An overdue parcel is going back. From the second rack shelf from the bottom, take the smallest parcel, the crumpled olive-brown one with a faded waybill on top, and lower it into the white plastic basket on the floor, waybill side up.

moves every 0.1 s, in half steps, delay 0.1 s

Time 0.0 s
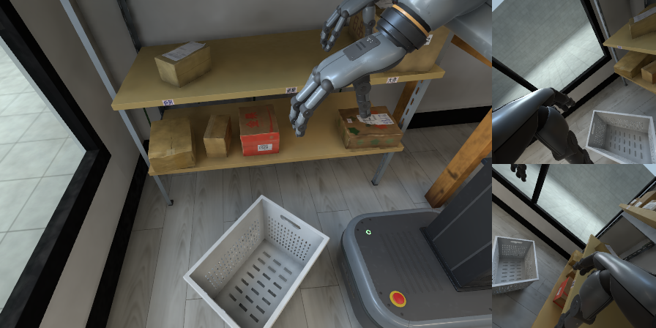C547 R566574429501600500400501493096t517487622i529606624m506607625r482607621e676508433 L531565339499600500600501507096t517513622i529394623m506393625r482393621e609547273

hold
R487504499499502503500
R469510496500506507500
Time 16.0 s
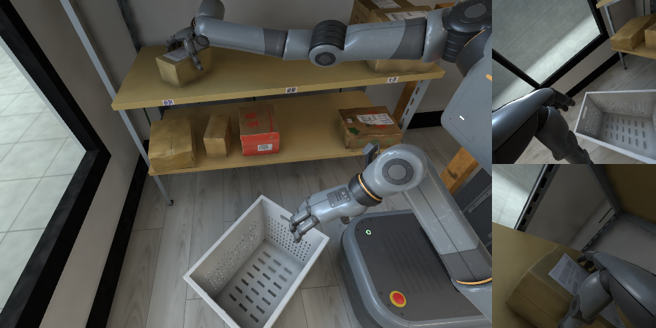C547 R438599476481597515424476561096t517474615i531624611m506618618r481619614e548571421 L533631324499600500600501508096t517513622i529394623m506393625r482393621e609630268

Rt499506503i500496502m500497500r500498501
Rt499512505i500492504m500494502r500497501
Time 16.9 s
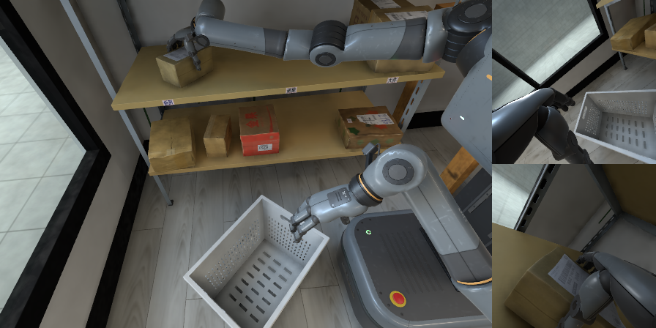C547 R439599476481597515424475561096t517485620i530618615m506614620r481616616e549571421 L533631324499600500600501508096t517513622i529394623m506393625r482393621e609630268

Rt500498500i500501499m500502499r500502499
Rt500498499i500502498m500502498r500503498
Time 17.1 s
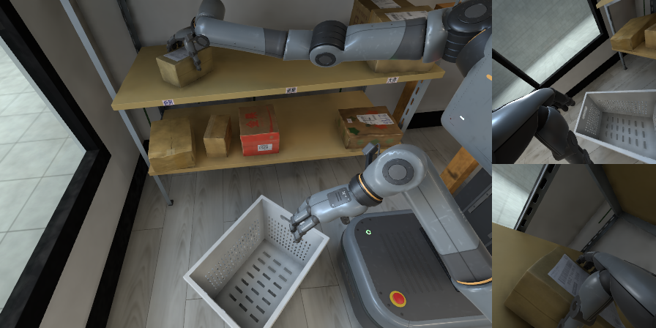C547 R438599476481597515424475561096t517482620i531619614m506615619r481617615e549571421 L533631324499600500600501508096t517513622i529394623m506393625r482393621e609630268

Rt500498499i500502498m500502498r500503498
Rt500499498i500503498m500503498r500503497
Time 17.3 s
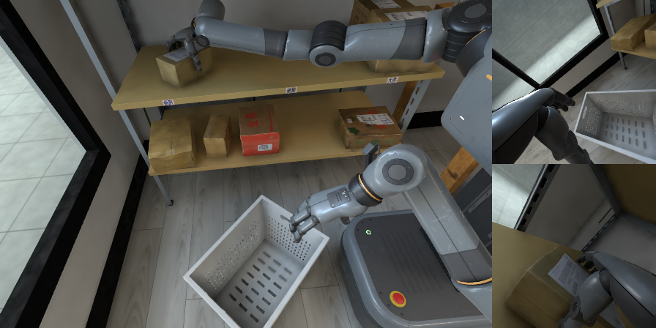C547 R439599476481597515424476561096t517481619i531621613m506617618r481619614e549571421 L533631324499600500600501508096t517513622i529394623m506393625r482393621e609630268

Rt500488490i501508494m500512491r499507494
Rt500484486m500514490r499507493
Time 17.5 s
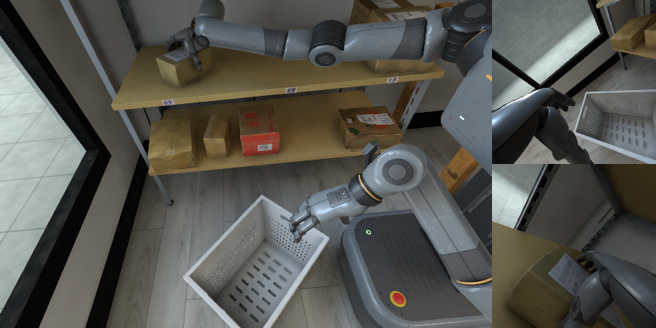C547 R439599476481597515424476561096t517480618i531622612m506619616r481621612e548571421 L533631324499600500600501508096t517513622i529394623m506393625r482393621e609630268

Rt500486490m500510492r499508493
Rt499481490r499506495
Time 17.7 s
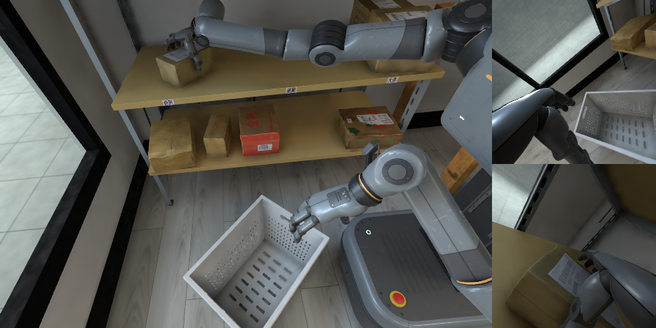C547 R439599476481597515424476561096t519484617i532628607m506629609r480626608e548571421 L533631324499600500600501508096t517513622i529394623m506393625r482393621e609630268

Ri500501500
Ri500501500
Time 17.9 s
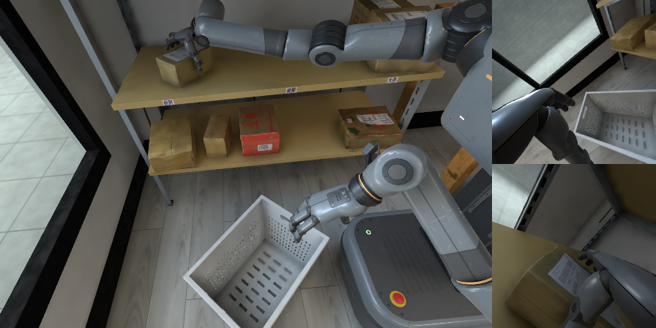C547 R439599476481597515424476561096t518471614i532629607m506631607r480630604e548571421 L533631324499600500600501508096t517513622i529394623m506393625r482393621e609630268

Rt500496495
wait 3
R503500498
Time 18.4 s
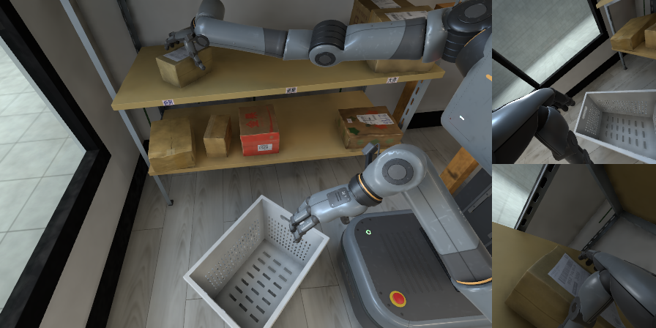C547 R439599476481597515424476561096t517463606i532630607m506631607r479631604e548571421 L533631324499600500600501508096t517513622i529394623m506393625r482393621e609630268

R506500494
R507500496
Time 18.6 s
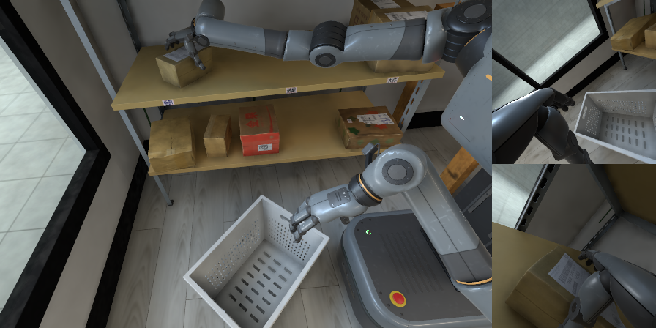C547 R439599475481597515424476561096t517463606i532630607m506631607r479631604e549571421 L533631324499600500600501508096t517513622i529394623m506393625r482393621e609630268

hold
hold
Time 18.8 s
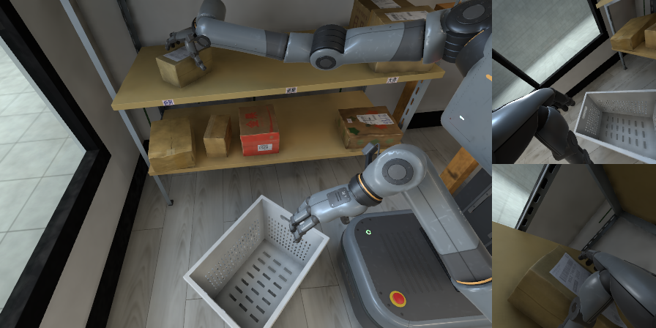C547 R439599475481597515424476561096t517463606i532630607m506631607r479631604e550574422 L533631324499600500600501508096t517513622i529394623m506393625r482393621e609630268

hold
Rt500502502i500496503m500497503r500497503
Rt500505503i499494505m500495505r501495505
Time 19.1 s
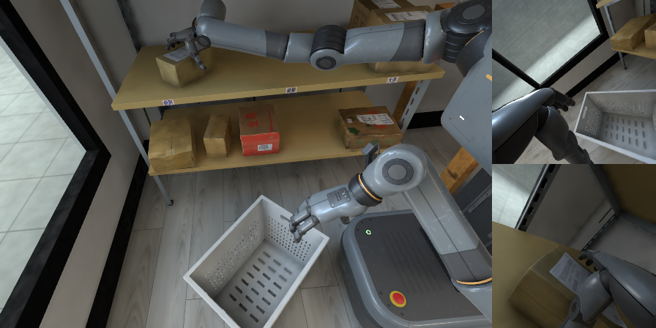C547 R440599475481597515424476561096t517463606i532630607m506631607r479631604e550574422 L533631324499600500600501508096t517513622i529394623m506393625r482393621e609630268

hold
Rt500504503i499495504m500495504r501494504
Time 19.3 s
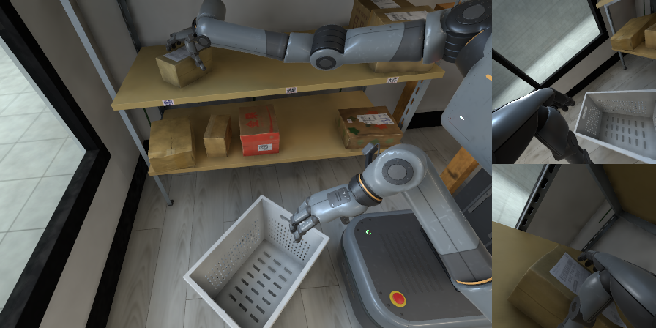C547 R440599475481597515424476561096t517466608i531626610m506628611r480628607e550574422 L533631324499600500600501508096t517513622i529394623m506393625r482393621e609630268

Rt500504505i500500499m500494504r501494504
Rt500504505i500501499m500495504r501495504
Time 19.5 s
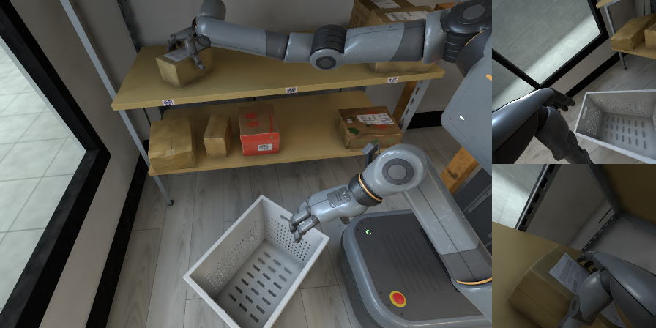C547 R439599475481597515424476561096t517468610i531624611m506625613r480624609e550574422 L533631324499600500600501508096t517513622i529394623m506393625r482393621e609630268

Rt500505505m500495504r500496503
Rm500495504r500501500
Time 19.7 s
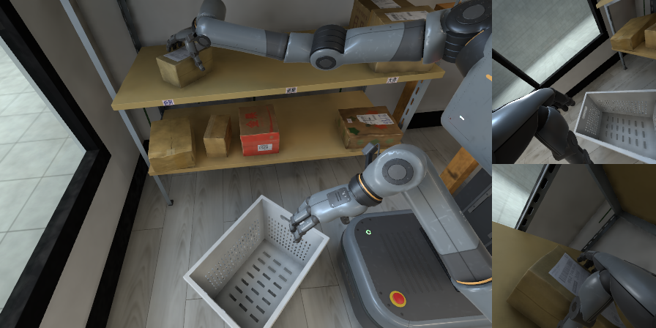C547 R439599475481597515424476561096t517471614i531625610m506622615r480622612e550574422 L533631324499600500600501508096t517513622i529394623m506393625r482393621e609630268

Rt499503502m500494504
Rm500500499
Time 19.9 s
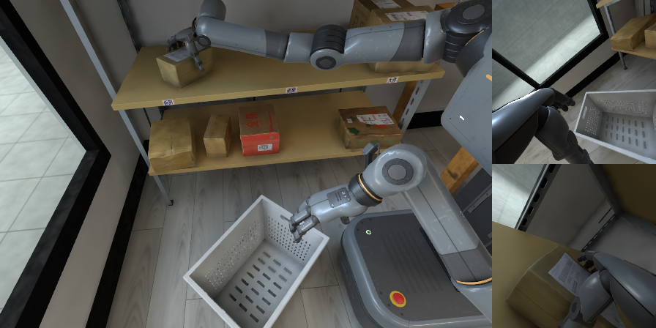C547 R440599475481597515424476561096t517474616i531626610m506620618r480622612e550574422 L533631324499600500600501508096t517513622i529394623m506393625r482393621e609630268

Rt500502500m500501499
Rr500500499
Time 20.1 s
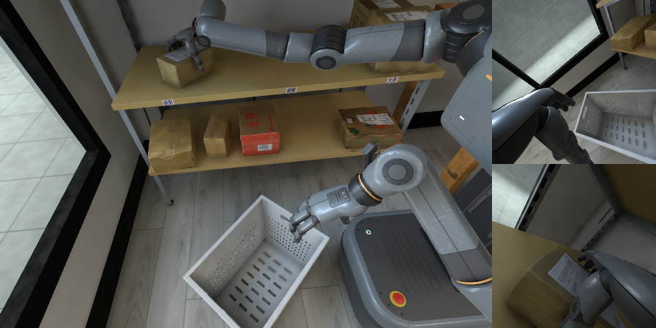C547 R440599475481597515424476561096t517475616i531626610m506619618r480623611e550574422 L533631324499600500600501508096t517513622i529394623m506393625r482393621e609630268

hold
Rt500499500i500499501m500499501r500499501
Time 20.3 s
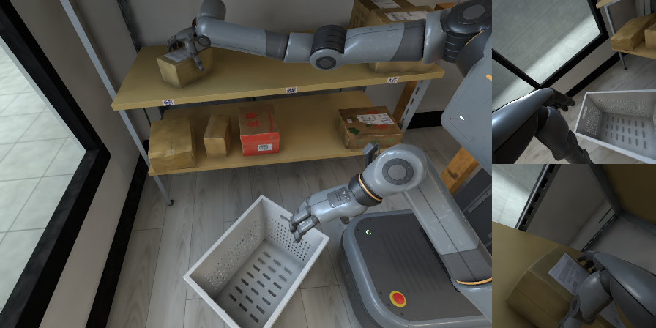C547 R440599475481597515424476561096t517475616i531626610m506620617r480623611e550574422 L533631324499600500600501508096t517513622i529394623m506393625r482393621e609630268

Rt500502502i500497502m500497501r500499500
Rt499503502i500496502
Rt500505502i500496502m500496501r500499501
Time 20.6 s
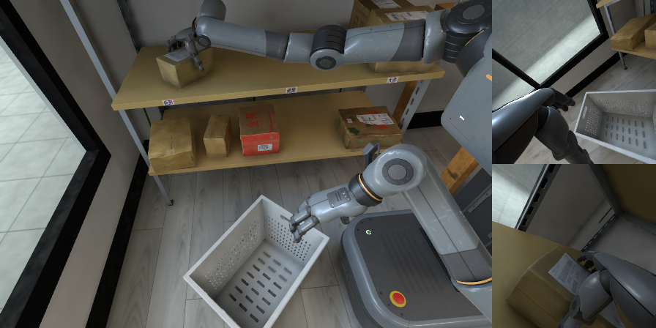C547 R440599475481597515424476561096t517475616i531625611m506620617r480622611e550574422 L533631324499600500600501508096t517513622i529394623m506393625r482393621e609630268

Rt500505502i500497502r500501500
Rt500505502i500497502m500497501
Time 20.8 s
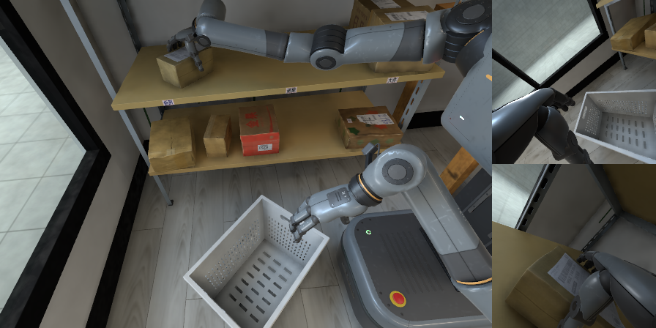C547 R439599475481597515424476561096t517478618i531622612m506618618r480622611e550574422 L533631324499600500600501508096t517513622i529394623m506393625r482393621e609630268

Rt500505503m500497501r500498501
Rt499505502i500496502m500496501r500498501
R500500500t499505502i500496502m500495502
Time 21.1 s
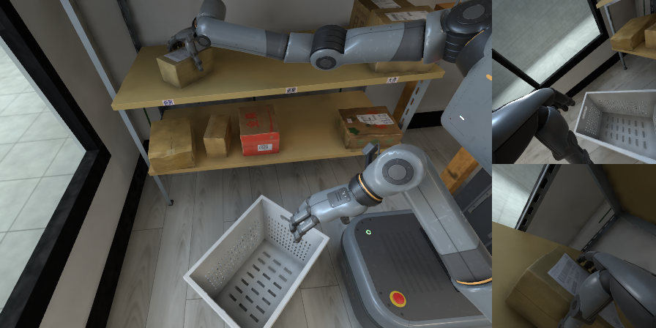C547 R440599475481597515424476561096t517481619i531621613m506617618r480622611e550574422 L533631324499600500600501508096t517513622i529394623m506393625r482393621e609630268

Rt500513502i499489506m500489505r500499501
Rt500514503
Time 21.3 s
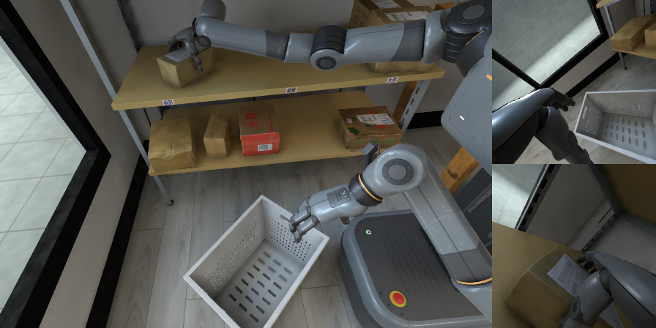C547 R439599475481597515424476561096t516482620i531620614m506616618r481620612e550574422 L533631324499600500600501508096t517513622i529394623m506393625r482393621e609630268

Ri500490506m500490504r500499501
Rt500511503i500491505m500491503r500498501
